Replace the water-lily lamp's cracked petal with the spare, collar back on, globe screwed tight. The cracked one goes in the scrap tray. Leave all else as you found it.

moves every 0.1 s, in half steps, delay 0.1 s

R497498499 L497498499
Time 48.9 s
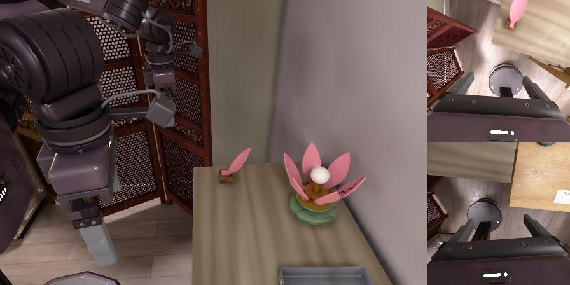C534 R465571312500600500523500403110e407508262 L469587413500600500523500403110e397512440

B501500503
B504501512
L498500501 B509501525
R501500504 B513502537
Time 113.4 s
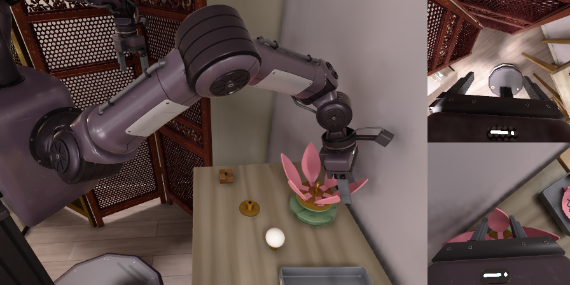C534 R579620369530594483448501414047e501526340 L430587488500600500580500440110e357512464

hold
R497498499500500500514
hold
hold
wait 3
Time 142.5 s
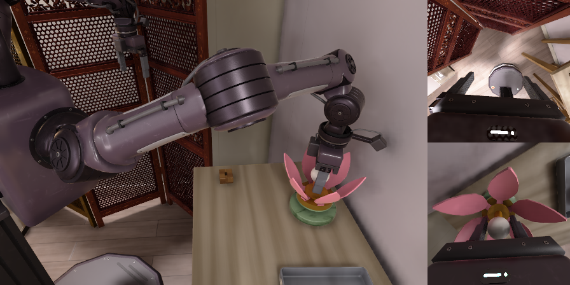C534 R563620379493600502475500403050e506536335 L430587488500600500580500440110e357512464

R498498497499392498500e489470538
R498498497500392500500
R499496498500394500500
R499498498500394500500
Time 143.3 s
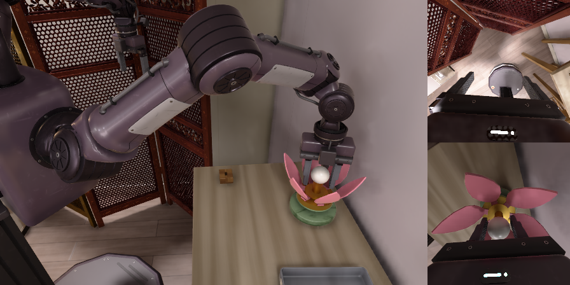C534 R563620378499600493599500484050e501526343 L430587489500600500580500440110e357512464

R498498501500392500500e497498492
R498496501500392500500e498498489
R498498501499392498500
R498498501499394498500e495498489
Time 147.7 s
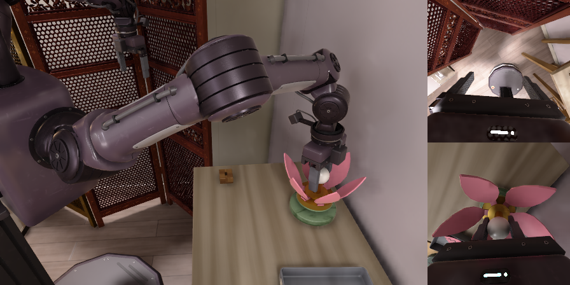C534 R563621378504600494581500558041e504533335 L430587488500600500580500440110e357512464

R496502498500608500500e502496525
R496502501500608500500e503502519
R496502501500608500500e506504516
R496502501500608500500e503502512
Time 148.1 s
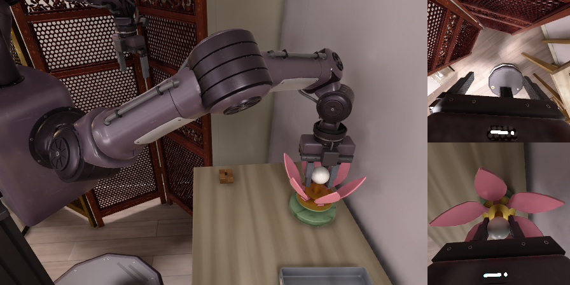C534 R563621378499600493598500479041e505532339 L430587489500600500580500440110e357512464

R496502501500608500500e503504508
R496502501500608500500e504506502
R497502499500608500500e503506498
R498502501500610500500
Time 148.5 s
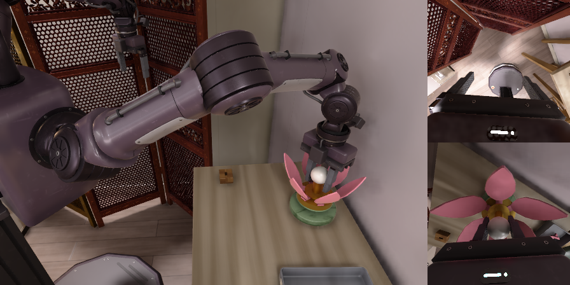C534 R563621379494600496550500414041e505533339 L430587488500600500580500440110e357512464

R498500501500604500500e506518484
R498500501500586500500
R498498501500566500510
R497498499502536499509
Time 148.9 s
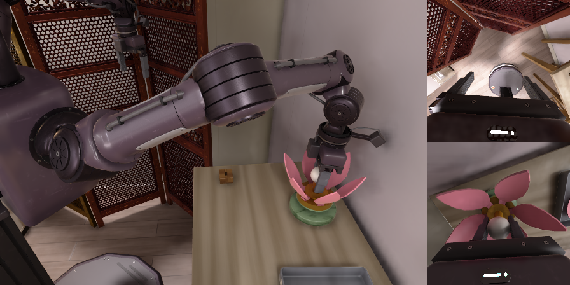C534 R563621379493600501476500403041e506536335 L430587488500600500580500440110e357512464

hold
hold
R497498499500500500500
R498498501500500500500
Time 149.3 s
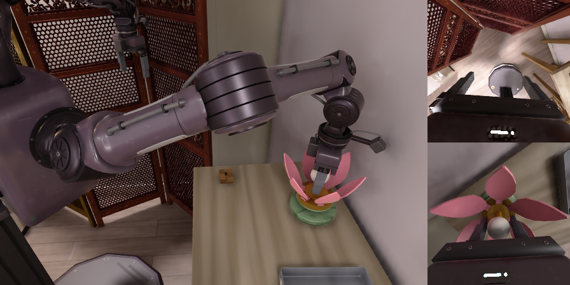C534 R563621379494600503461500408051e507537333 L430587489500600500580500440110e357512464

hold
R497496499
hold
hold
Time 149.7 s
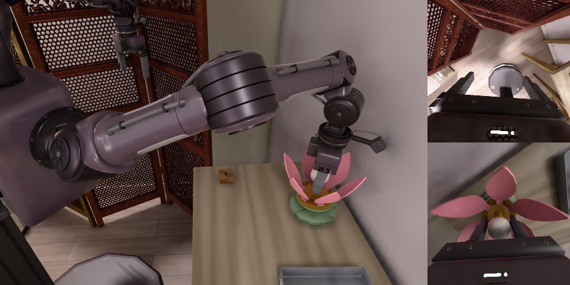C534 R563621379494600503461500408050e507537334 L430587489500600500580500440110e357512464

hold
R497498499500454500500
R496498498500408500500
R496498498499394498500
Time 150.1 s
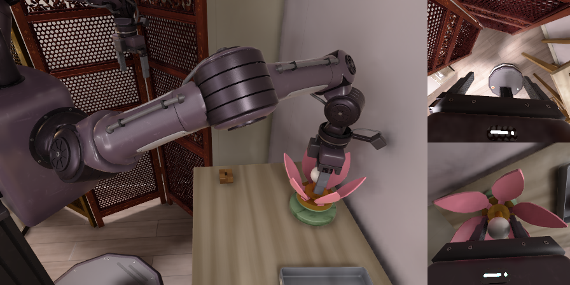C534 R563621379493600501484500401050e506536335 L430587488500600500580500440110e357512464

R496498498500392500500
R498498497500392500500
R498498497500392500500e487472531
R499496498500392500500
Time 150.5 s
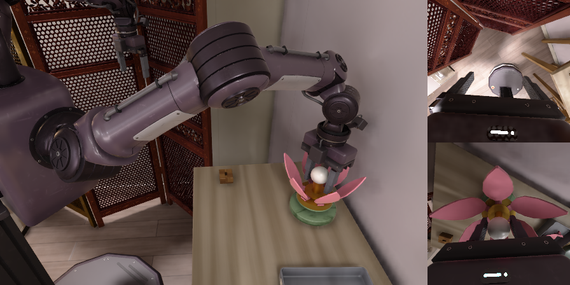C534 R563621379495600496563500422050e504530341 L430587489500600500580500440110e357512464

R499498498500392500500e490486514
R499498498500394500500e497498499
R499498498500392500500e500502493
R500498500501392497500e497498492
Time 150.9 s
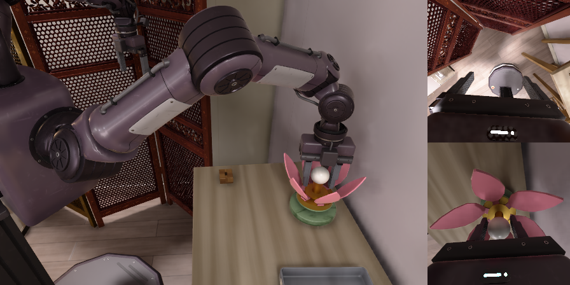C534 R563621378499600493600500494050e502527343 L430587489500600500580500440110e357512464

R500498500501392497500e496498491
R499496498500392500500
R497498499500392500500e496496493
R498496501500392500500e500502486
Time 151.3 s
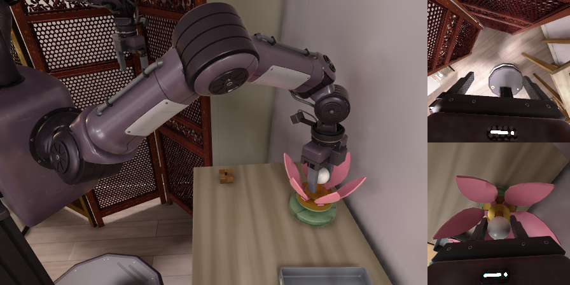C534 R564621378505600495571500570050e500525340 L430587488500600500580500440110e357512464

R498498501500392500500
R498498501499392498500e495494496
R497498502499392498500e497500492
R497498502500392500500
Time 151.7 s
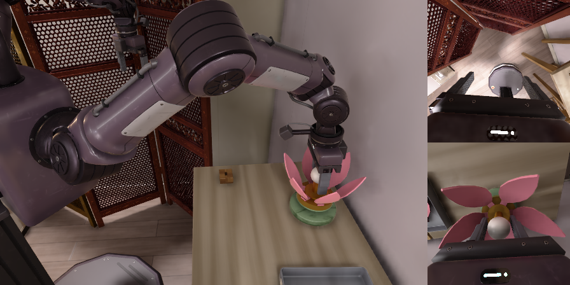C534 R564621379507600500496500600050e499524337 L430587488500600500580500440110e357512464

R496498501500394500500e499498498
R496496501500392500500e502504496
R496498501500392500500e502502503
R497498499500392500500e504502509
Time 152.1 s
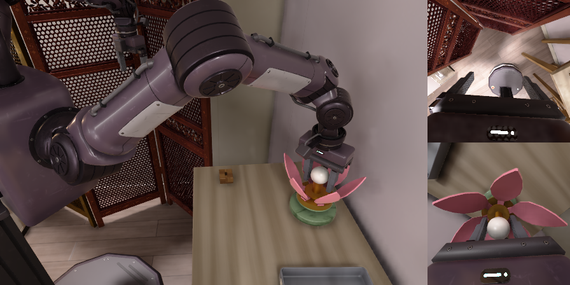C534 R563621379505600505423500564050e498524336 L430587488500600500580500440110e357512464

R496498501500392500500e505502511
R496498501500392500500e506502516
R496498501500392500500e507502517
R496498498500392500500e506502520
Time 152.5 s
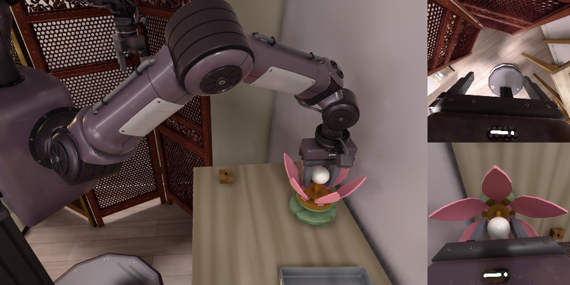C534 R563621379499600507401500486050e498524337 L430587488500600500580500440110e357512464

R496496498500396500500
R494498499500410500500
R497496499500432500487
R496498498500462500500
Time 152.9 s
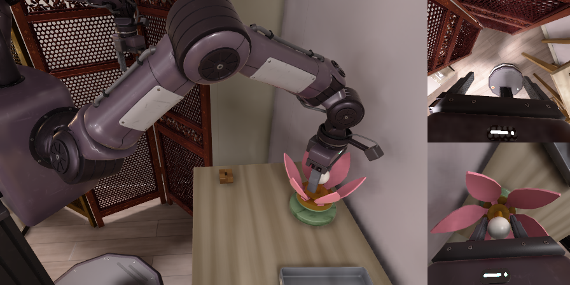C534 R563621379495600504435500424050e498522343 L430587489500600500580500440110e357512464

hold
hold
R499498498500508500500
R499498498500546500500
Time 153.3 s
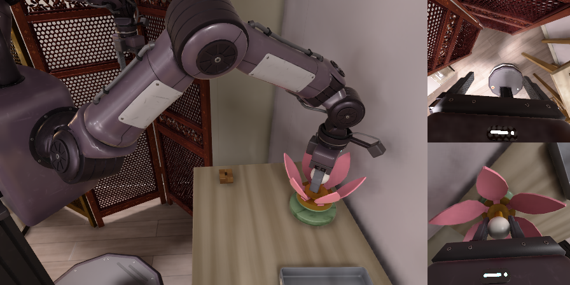C534 R563621379494600504443500417041e497521345 L430587488500600500580500440110e357512464

R500500500500588500494
R500502500500606500500e516528458
R500504500500608500500
R500506500502608499500
